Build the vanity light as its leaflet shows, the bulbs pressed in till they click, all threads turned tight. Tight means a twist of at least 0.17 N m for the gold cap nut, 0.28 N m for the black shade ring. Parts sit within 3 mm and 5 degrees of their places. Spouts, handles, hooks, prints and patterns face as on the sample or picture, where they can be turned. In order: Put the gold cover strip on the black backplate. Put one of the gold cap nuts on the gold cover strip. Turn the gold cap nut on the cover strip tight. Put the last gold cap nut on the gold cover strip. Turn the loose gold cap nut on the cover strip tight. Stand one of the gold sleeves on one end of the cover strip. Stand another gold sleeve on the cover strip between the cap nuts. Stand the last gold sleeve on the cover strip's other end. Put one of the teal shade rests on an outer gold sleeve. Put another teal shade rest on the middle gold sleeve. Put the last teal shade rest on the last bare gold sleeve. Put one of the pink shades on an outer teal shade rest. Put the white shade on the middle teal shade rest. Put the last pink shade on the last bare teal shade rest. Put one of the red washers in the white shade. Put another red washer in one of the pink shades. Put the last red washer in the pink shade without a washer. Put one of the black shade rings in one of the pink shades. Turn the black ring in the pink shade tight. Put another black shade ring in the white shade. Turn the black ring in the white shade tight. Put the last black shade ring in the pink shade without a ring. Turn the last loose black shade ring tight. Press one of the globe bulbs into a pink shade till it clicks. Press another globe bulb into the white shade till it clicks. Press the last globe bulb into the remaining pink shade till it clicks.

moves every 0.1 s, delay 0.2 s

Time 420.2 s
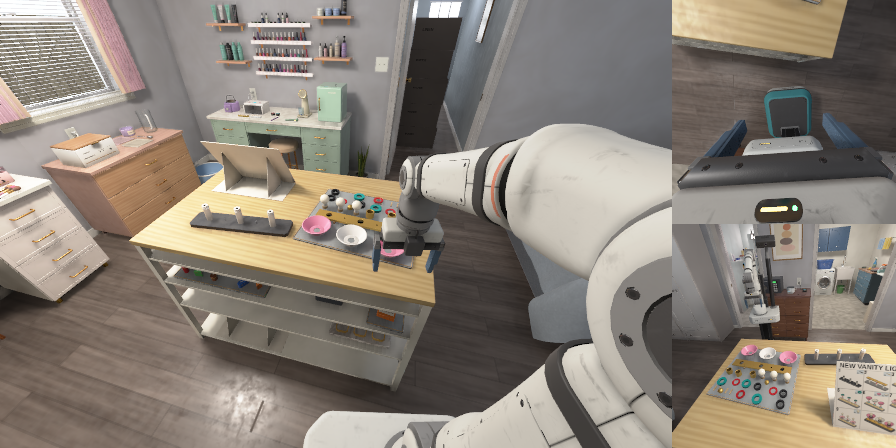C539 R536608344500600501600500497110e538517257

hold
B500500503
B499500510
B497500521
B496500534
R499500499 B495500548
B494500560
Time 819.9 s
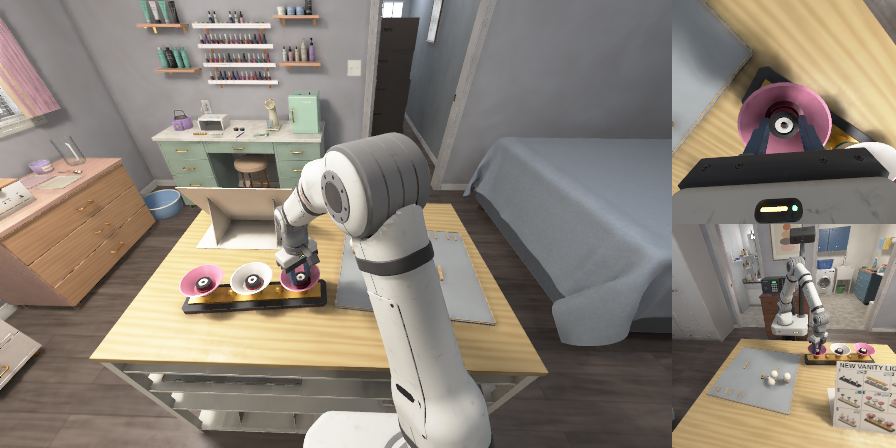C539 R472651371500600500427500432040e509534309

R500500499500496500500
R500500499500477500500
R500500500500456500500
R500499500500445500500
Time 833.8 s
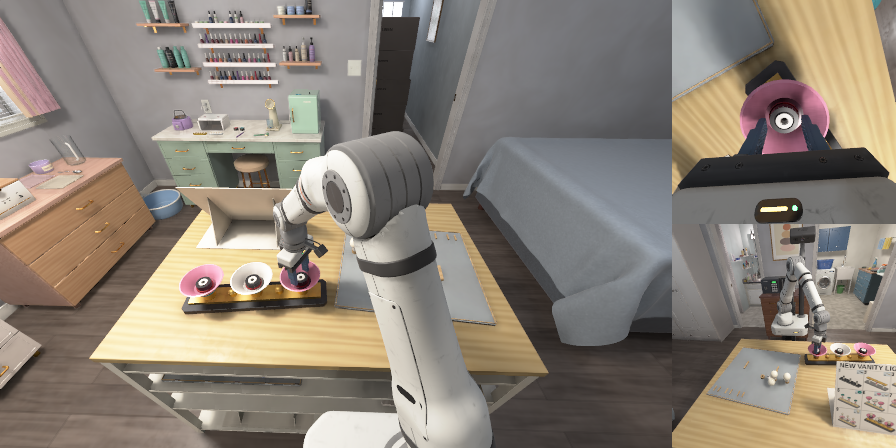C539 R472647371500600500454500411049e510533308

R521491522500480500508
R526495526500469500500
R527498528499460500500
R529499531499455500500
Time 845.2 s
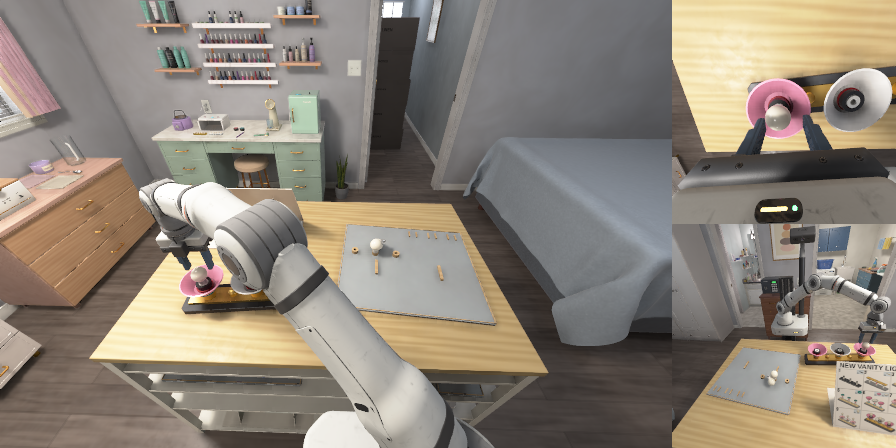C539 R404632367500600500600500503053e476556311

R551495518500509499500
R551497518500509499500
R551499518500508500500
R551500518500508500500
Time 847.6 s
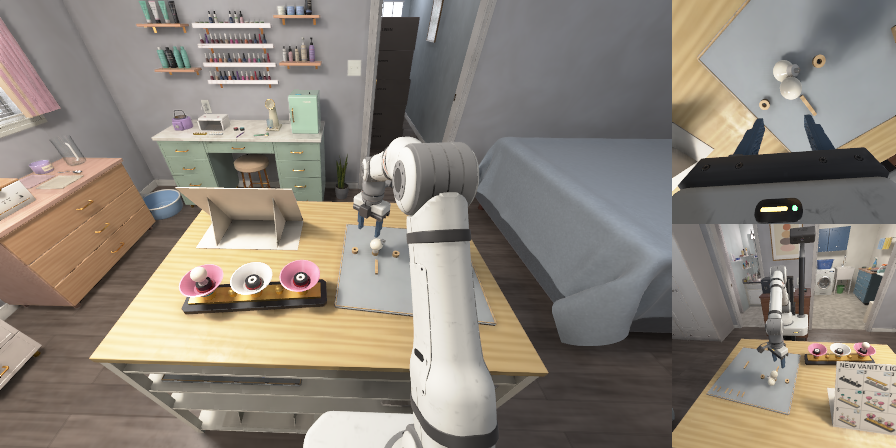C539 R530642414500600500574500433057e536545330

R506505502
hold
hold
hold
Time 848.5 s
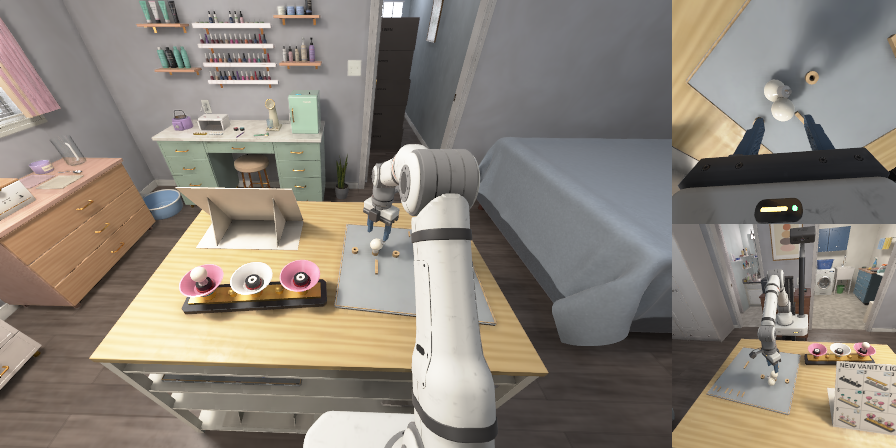C539 R535647416500600500572500431057e538547333

R500529500
R500521499
R500511500
R500504500
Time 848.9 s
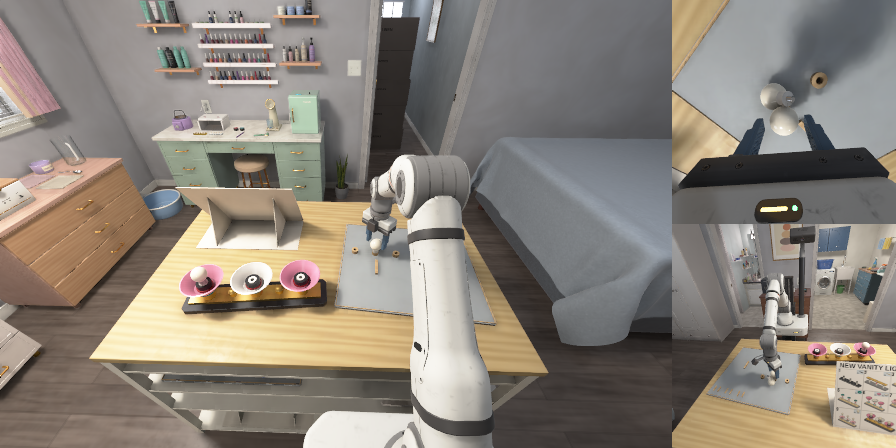C539 R535659416500600500571500430057e537552337

hold
hold
R500500500500500500477
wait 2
R500499500
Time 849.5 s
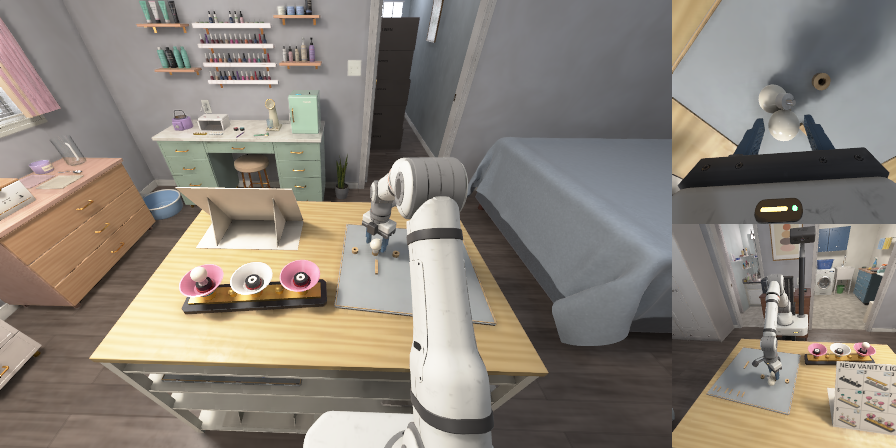C539 R535660416500600500572500430057e537552337

hold
hold
hold
hold
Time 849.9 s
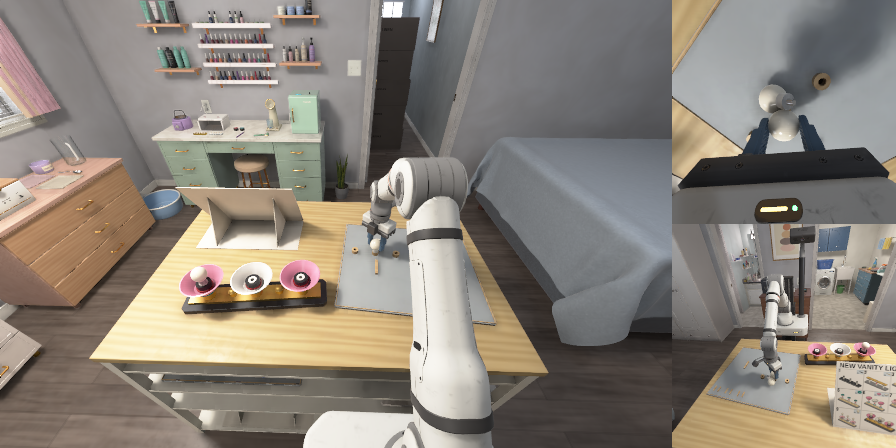C539 R535660416500600500572500430041e537552337

R500488500
R500477500
R497470498500499500500
R493469497500497500500
R483469493500494500500
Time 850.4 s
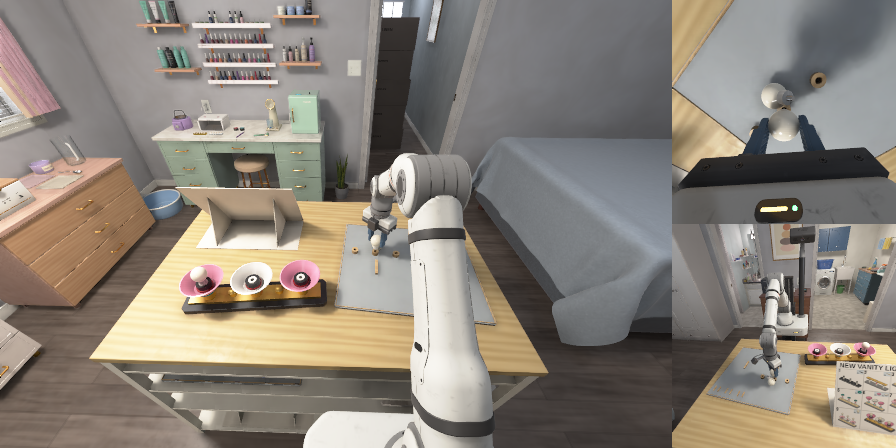C539 R535654416500600500572500430041e537550336

R472468488500492500500
R463470484500490500500
R458473483500488500500
R455480481499488500500
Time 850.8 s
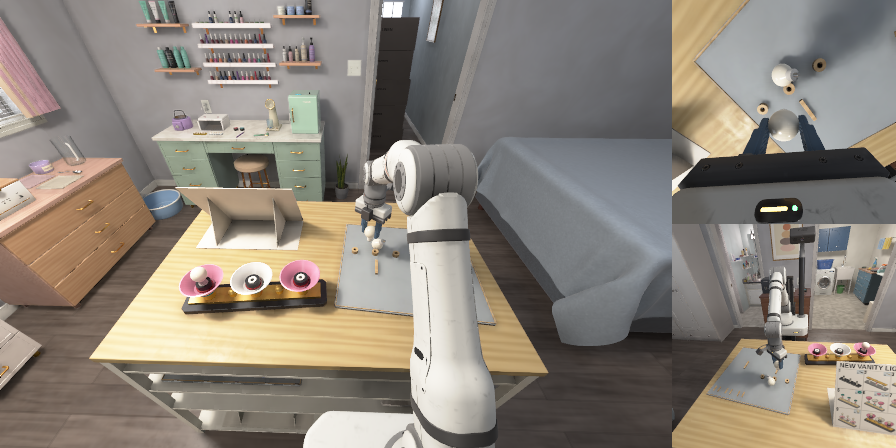C539 R526640412500600500578500437041e534544329

R452486480500488500500
R451492479500488500500
R450496479500489500500
R450499479499489501500
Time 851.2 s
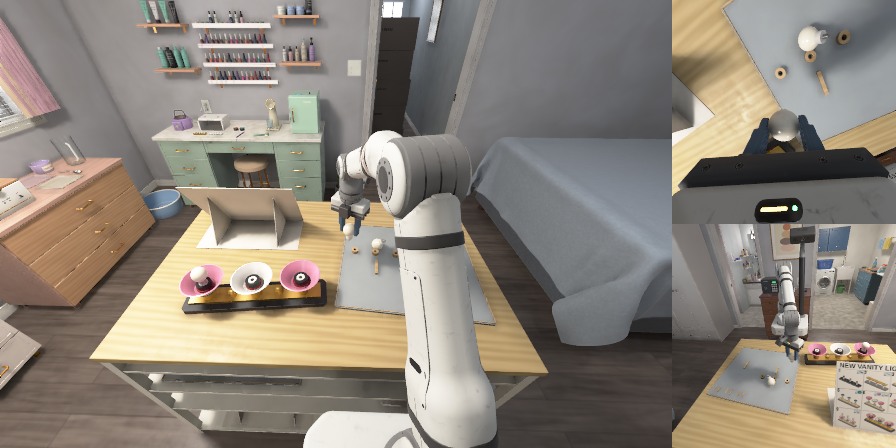C539 R507633404501600501588500452041e527538321

R450500479499489501500
R450500479500489500500
R450500479500489500500
R450500479500488501500
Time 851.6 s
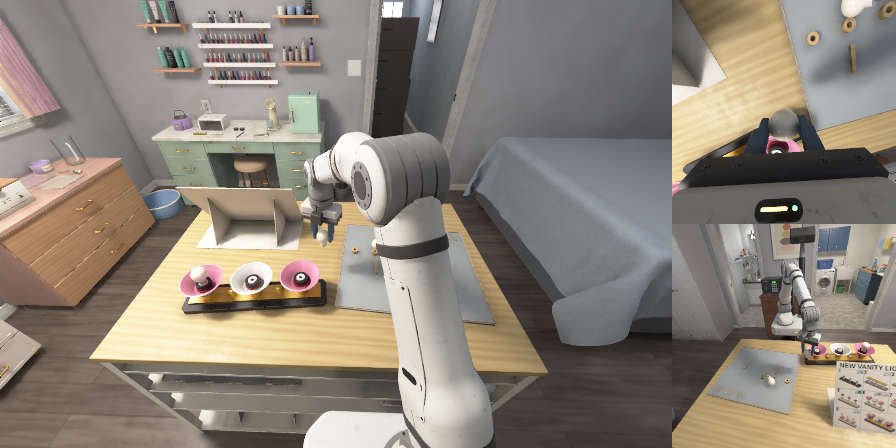C539 R483632394501600500595499469041e516536315

R450500479500488501500
R450500479500489500500
R450500479500489500500
R450500479500489500500
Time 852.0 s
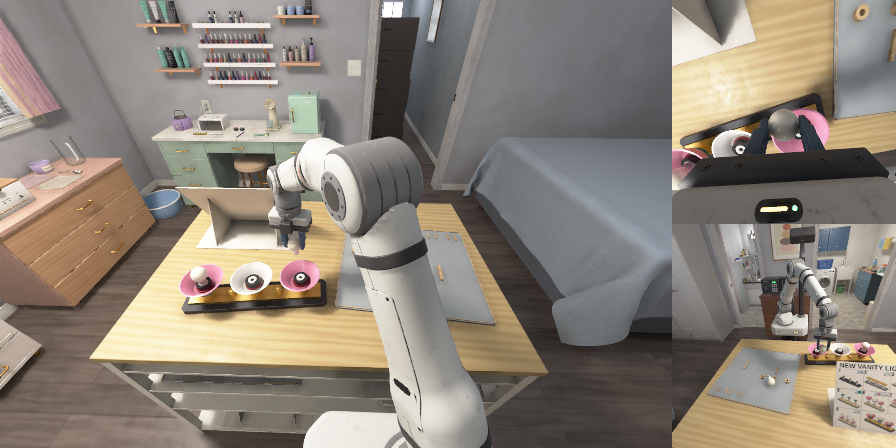C539 R462632384501600500599500486041e507537312

R451499480500489501500
R457500482500490501500
R466500486499492500500
R478500491499495500500
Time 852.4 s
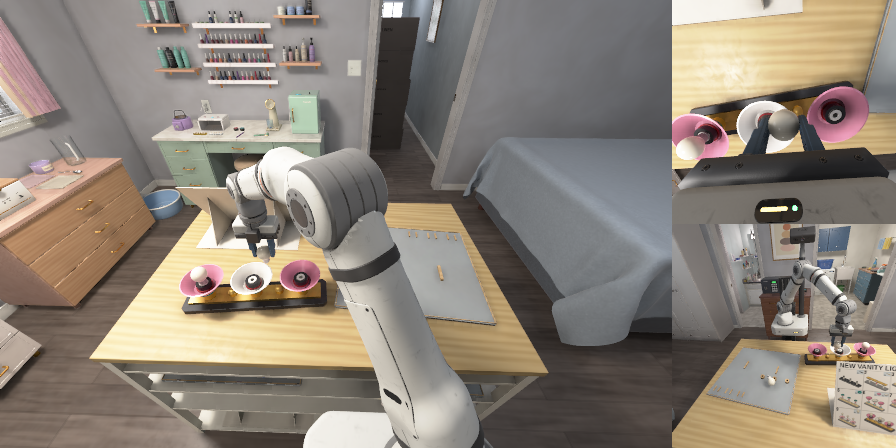C539 R443632377500600501600500500041e500539310

R489500495
R496500498500499501500
hold
hold
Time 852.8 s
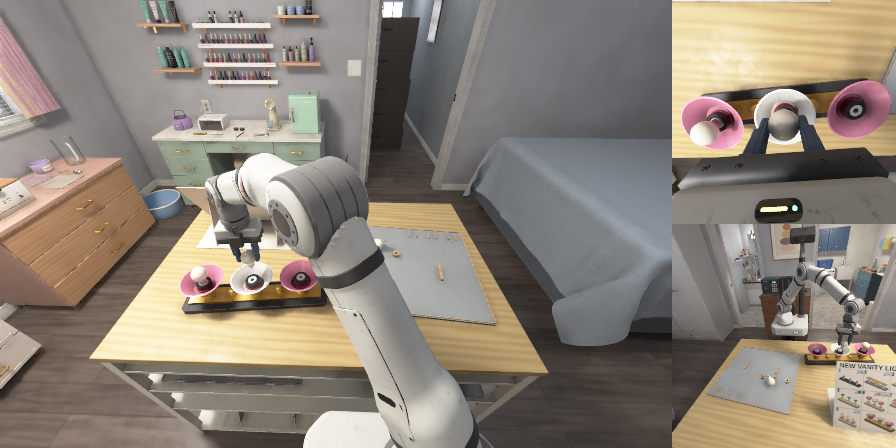C539 R435632373500600500600500507041e494541310

hold
R502503493
R502506486
R501510485
R501514490
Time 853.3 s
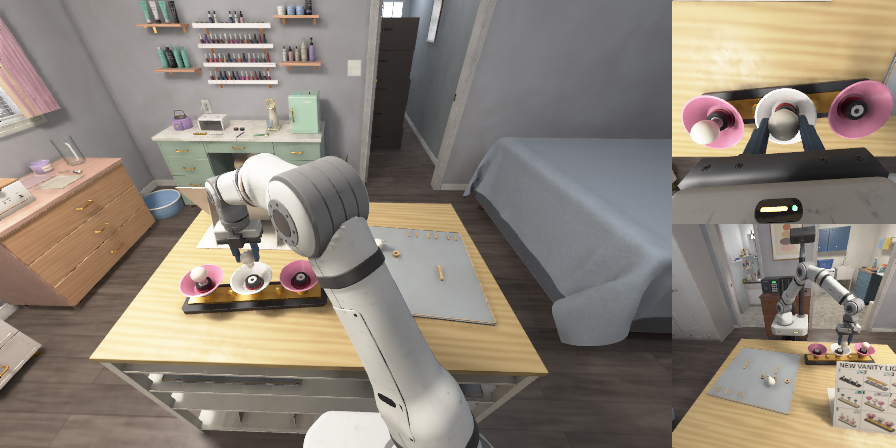C539 R436634371500600500600500507041e495540308

R501516495
R500514498
R500510499
R500507500
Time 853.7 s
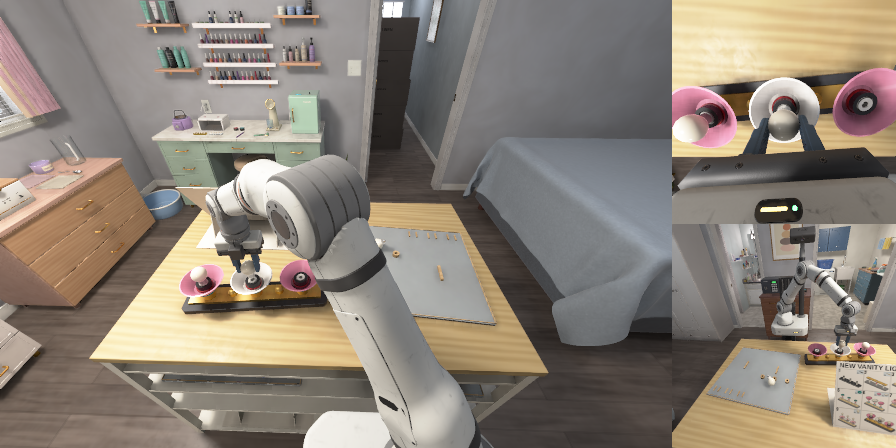C539 R436639368500600500600500507041e494541308

hold
hold
R500505500
R500510500
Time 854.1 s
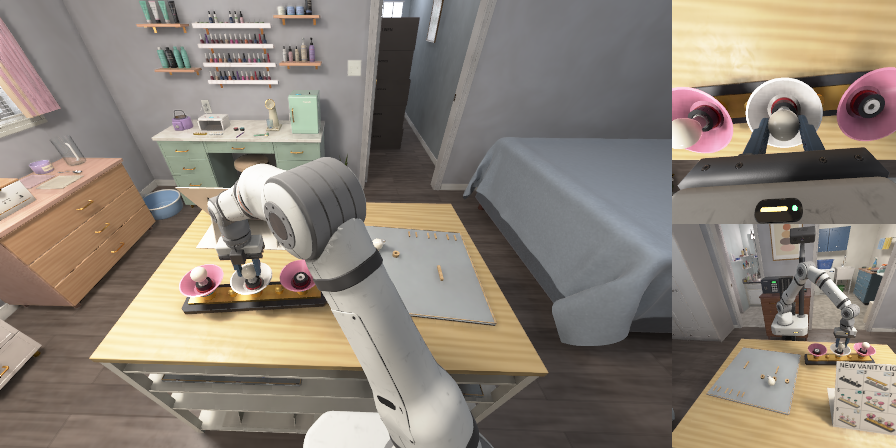C539 R436642368500600500600500507041e493541308

R500515500
R500519500
R500519500
R500518500499501499490
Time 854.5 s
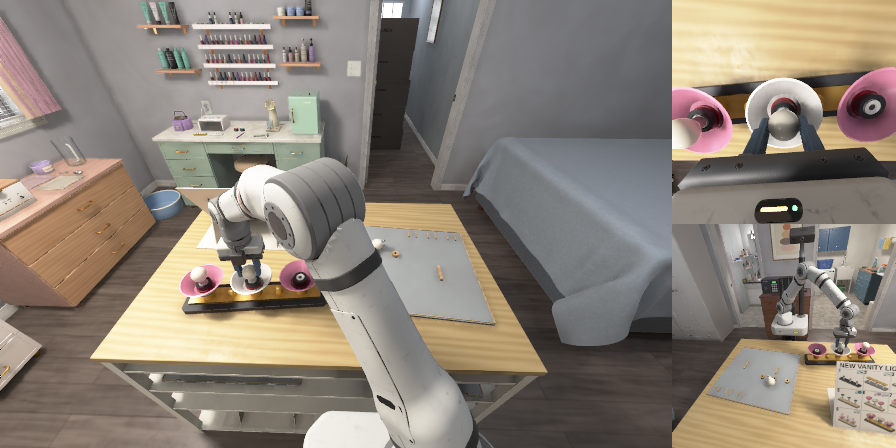C539 R435643368499600501600501507041e492542310

hold
hold
hold
hold
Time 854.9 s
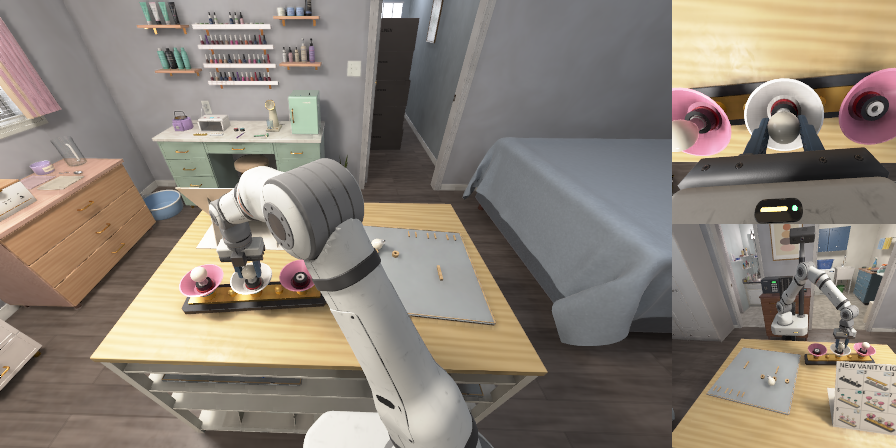C539 R435644368499600501600501507040e492542310

R500508500499500499504
R500503500
R500500500
R500498500
hold
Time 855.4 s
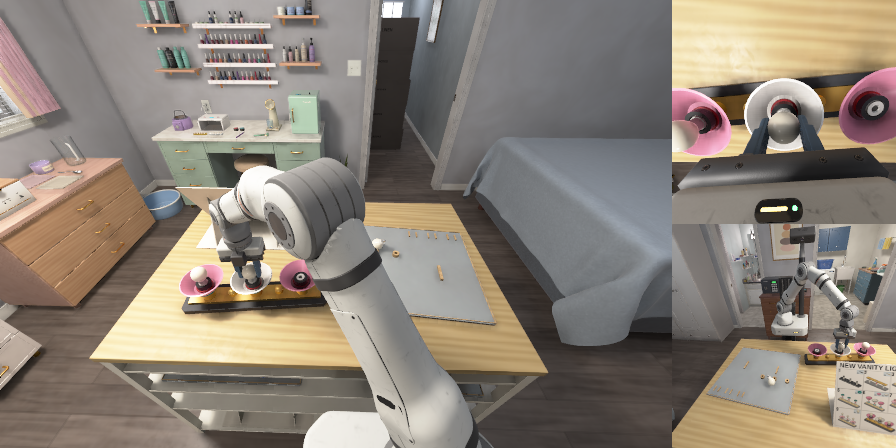C539 R436643368499600500600501507040e493541309

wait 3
R500498500500500499513
hold
hold
R500498500
hold
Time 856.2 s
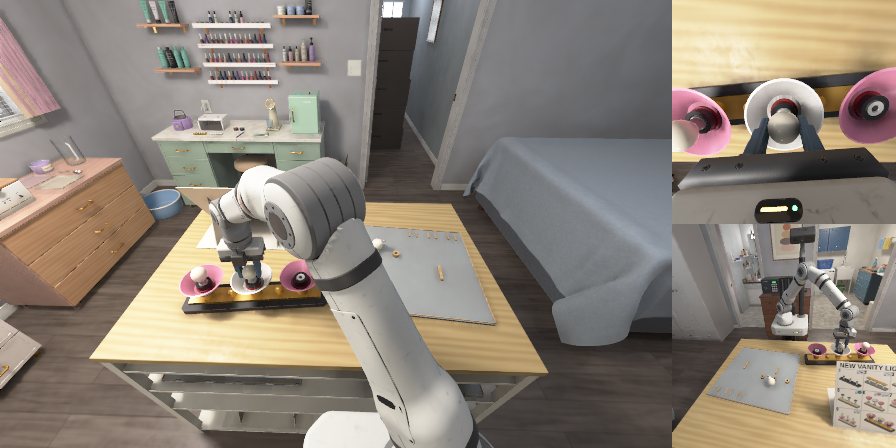C539 R436643368499600500600501507046e493541309

hold
R500494500
R500484500
R504476502
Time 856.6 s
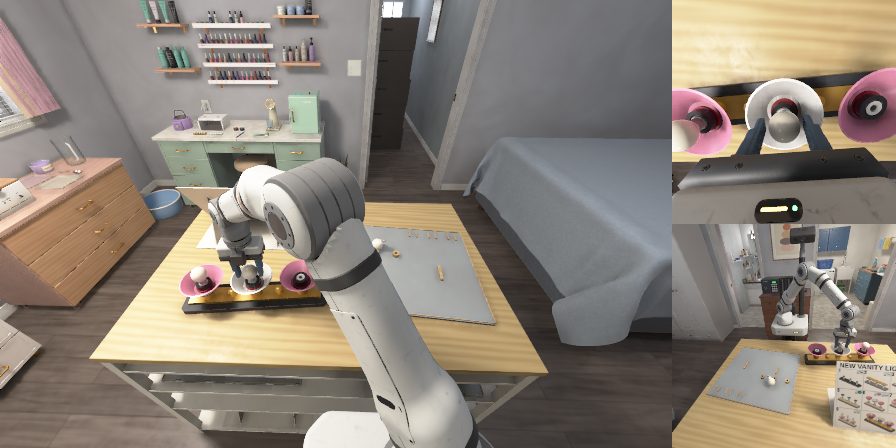C539 R436643368500600500600500507053e493541308

R511475505498498500500
R523477512496496500500
R536481519494494499500
R546485524492493499503
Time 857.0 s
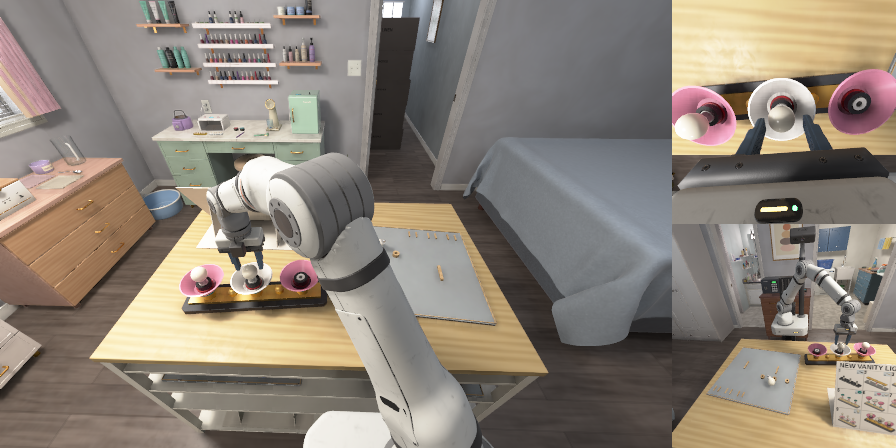C539 R439633369500600498600500509053e498538308

R549491526491493499500
R550496526492493498500
R550499526492492498500
R551499526492492498500
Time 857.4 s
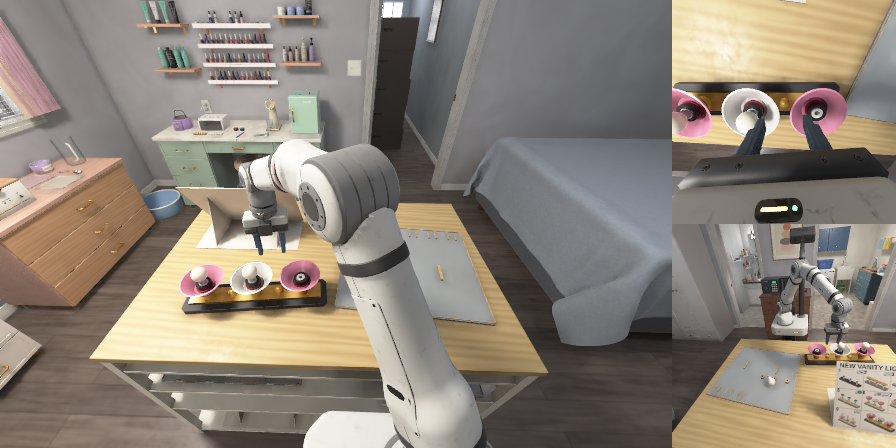C539 R455628378501599489599501517056e504539313

R551500527493493498500
R551500527493493497500
R551499526493493497500
R551501527493492497500
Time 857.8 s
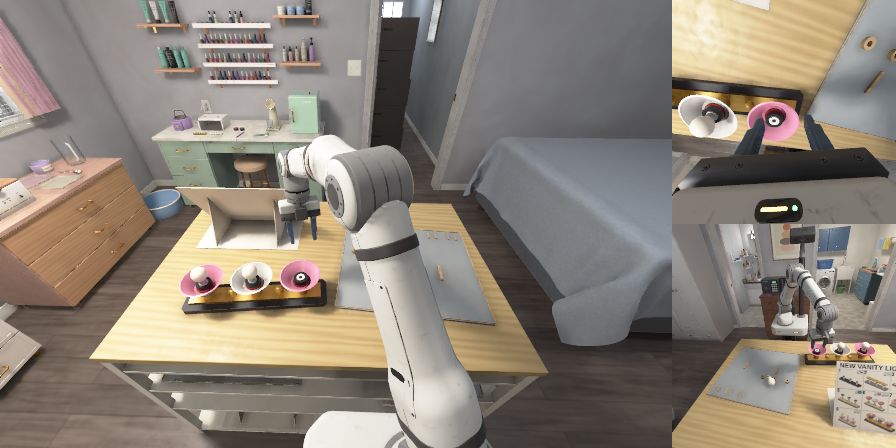C539 R477627389506597478596501528056e511543322

R551504526493492497500
R549510526493493496500
R548515525493493496500
R547522524493492496500
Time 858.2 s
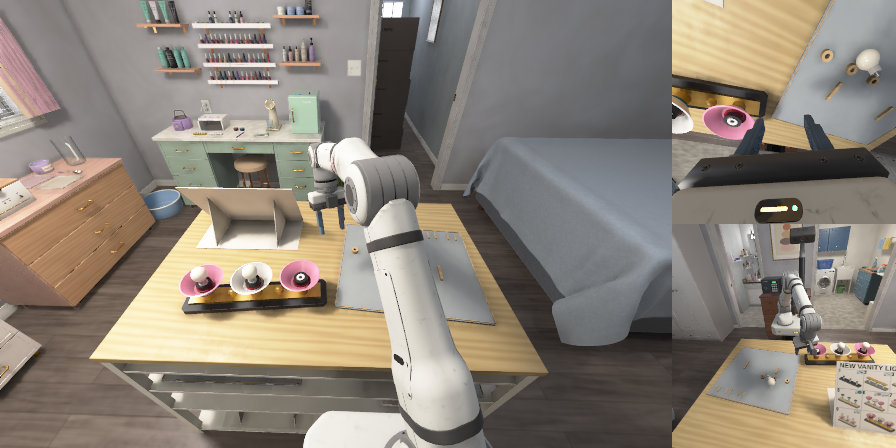C539 R498628401513594469592500539056e517551333

R545527523493492496500
R543531522493492496500
R542532522494493495500
R539530520494493495500
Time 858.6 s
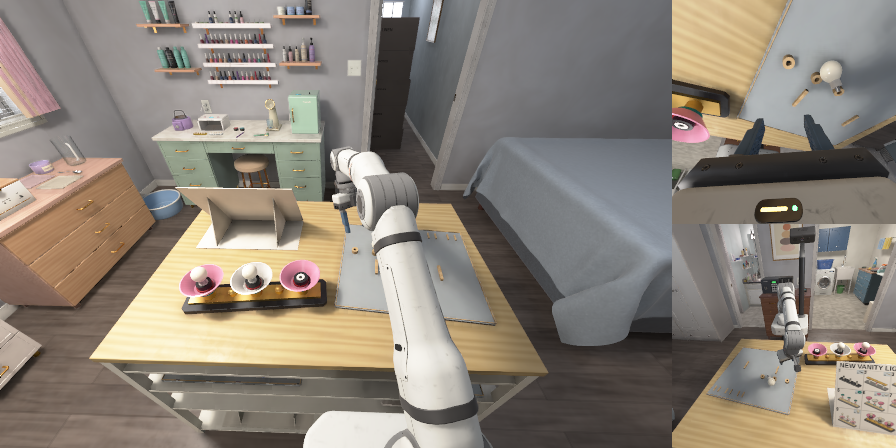C539 R518637412521590461587500549056e523565345

R534527518495494496500
R525520513497495497500
R515512507498497498500
R506504503
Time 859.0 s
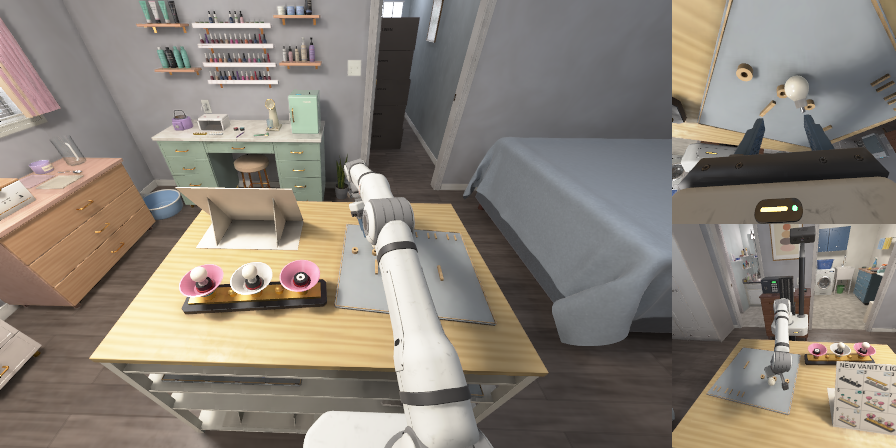C539 R536651421531584455582500558056e529588356

hold
R500500500
hold
R500500500
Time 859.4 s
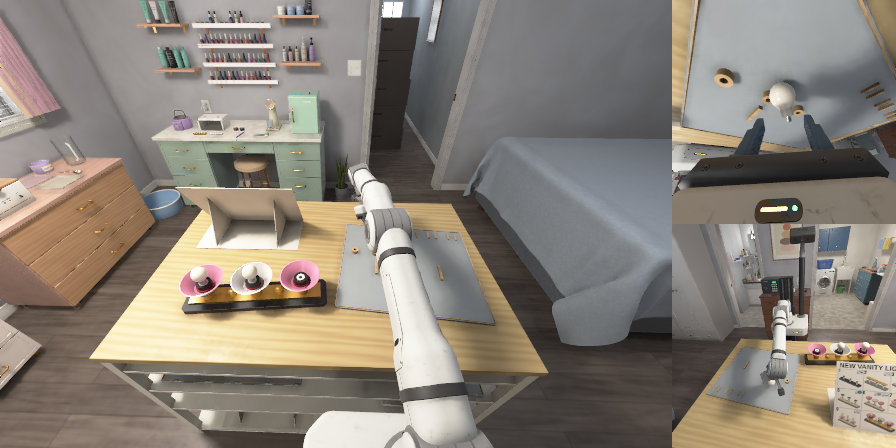C539 R539653423533583455581500559056e529592357

R500506500
R500516500
R500524500500501500500
R499528501
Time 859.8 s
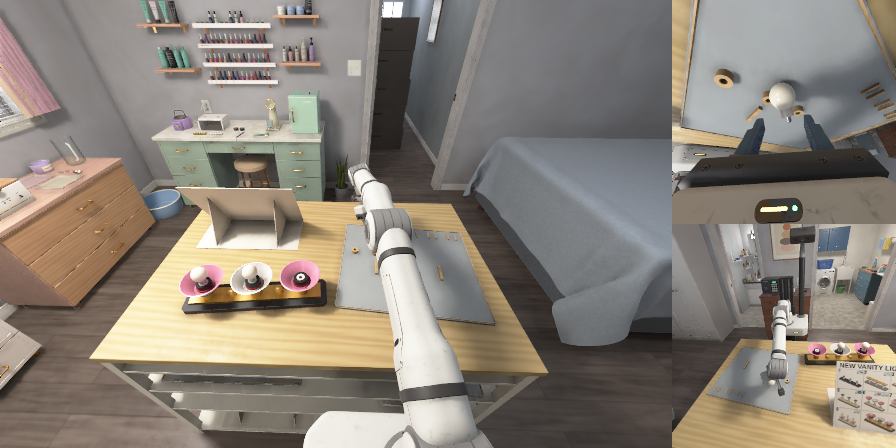C539 R539654423533583455581500559056e529593358

R500524500500501500500
R500515500
R500507500
hold
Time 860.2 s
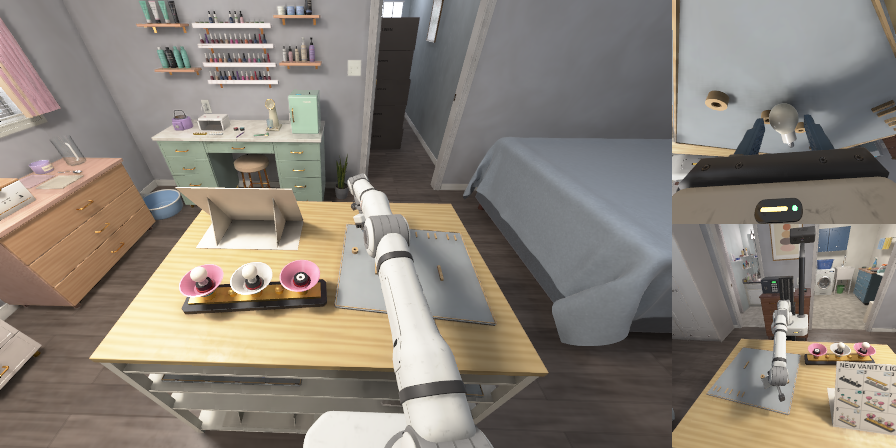C539 R539664423533583454581500558056e529598359

hold
R500499499500500500478
hold
R500499500
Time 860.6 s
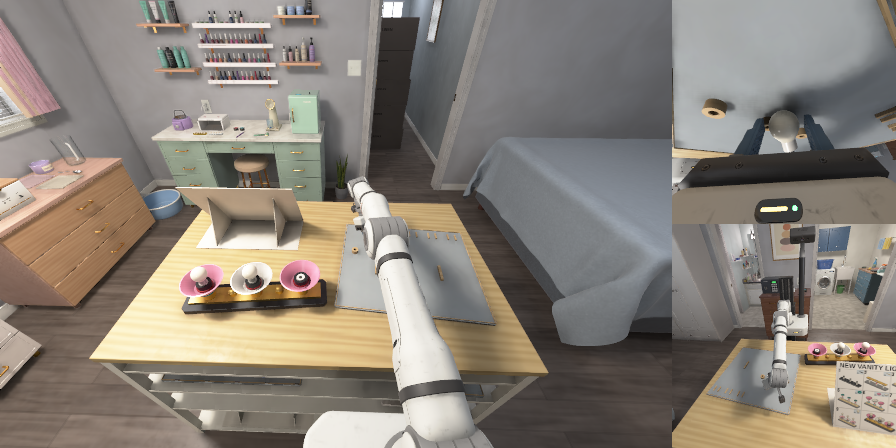C539 R539666423533583454582500558056e529599359

hold
hold
hold
hold
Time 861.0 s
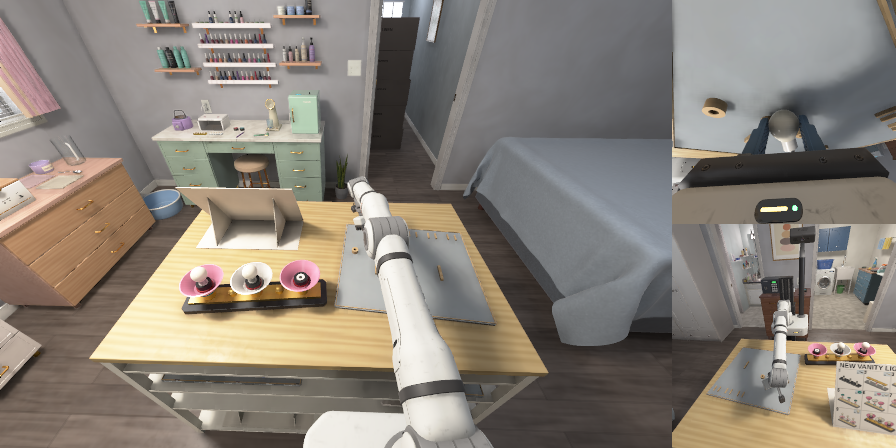C539 R539666423533583454582500558041e529599359

hold
R500497500504498503490
R501494501508497506500
R501492501509496507500
R502493502509496507500
R502494503510495508500
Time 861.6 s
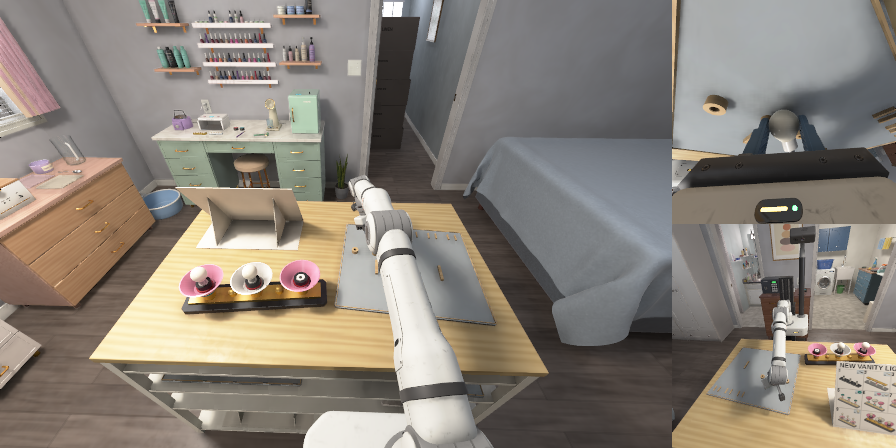C539 R539664423529587461580500560041e531587356

R503493503511495509500
R504494503511495509500
R503495504511495510500
R504496505511494511500
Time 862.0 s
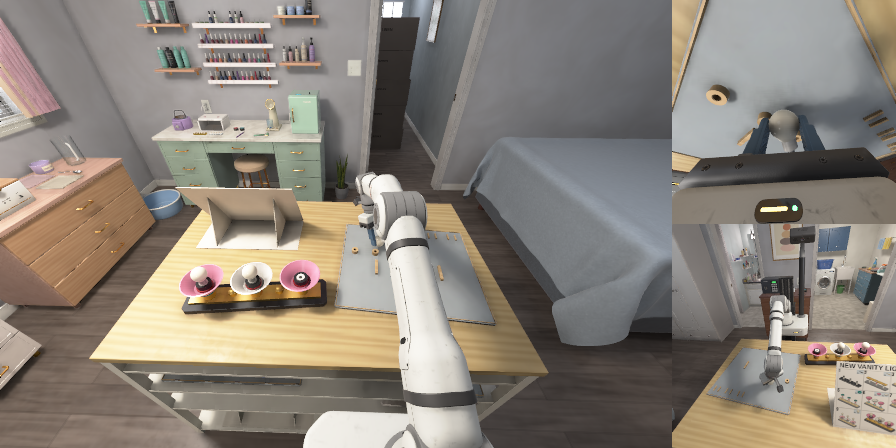C539 R540662425521595477575500566041e534573351

R505496505512494511500
R504497505512494512500
R504497505512494513500
R504498505512493514500
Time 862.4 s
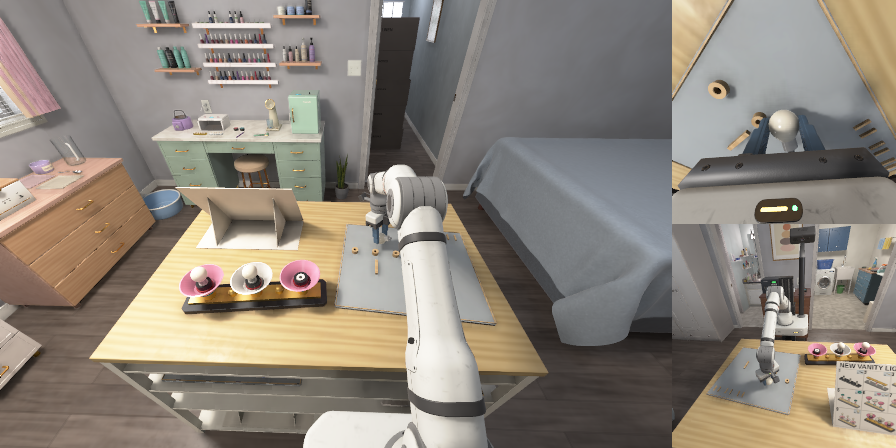C539 R541661426509599492570500571041e538565346

R504500504511493514500
R504501504510494513500
R504501505510494513500
R504501504510494513500
